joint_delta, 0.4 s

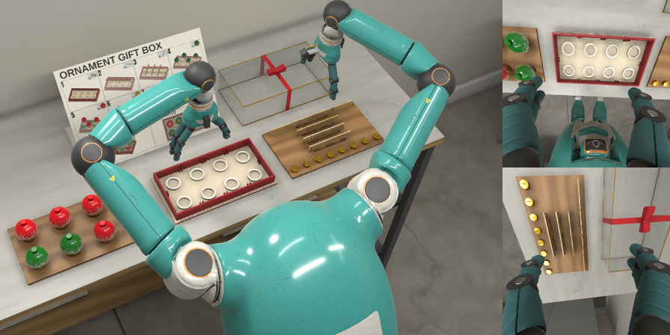R joints 144 92 -97 95 110 -95 32, 519 -360 198, 9 1 -100, 100 0 9, 126, tips 0 -73 146, 12 71 147, -12 71 147. L joints 135 53 -70 102 -65 101 -7, 436 48 204, 0 0 -100, 0 -100 0, 126, tips 0 73 146, 12 -72 147, -12 -72 147. Torso joints 360. Base. Camera -585 524 1543, 53 -33 -79, -47 -88 5

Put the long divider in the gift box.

R487505498512495516503469t500515500i500481500m500481500 L477547502549495494493468t500485500i500520500m500520500 B500500500
